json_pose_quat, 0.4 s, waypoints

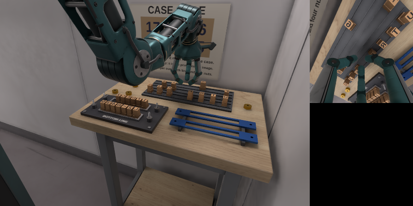R 485 273 77, 6 6 -100, -64 -76 -8, 24, tips 0 -20 153, 17 10 152, -18 10 152. Base. Camera 114 -286 354, 34 80 -50, 92 -40 -1
{"arm": {"position": [0.485, 0.273, 0.077], "rotation": [0.038, -0.938, 0.344, -0.016], "gripper": 0.024, "thumb": [0.000, -0.020, 0.153], "index": [0.017, 0.010, 0.152], "middle": [-0.018, 0.010, 0.152]}, "base": [0.000, 0.000, 0.000]}

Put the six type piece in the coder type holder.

{"arm": {"position": [0.581, 0.291, 0.072], "rotation": [0.035, -0.896, 0.443, 0.011], "gripper": 0.025, "thumb": [0.000, -0.021, 0.153], "index": [0.018, 0.010, 0.152], "middle": [-0.018, 0.010, 0.153]}}
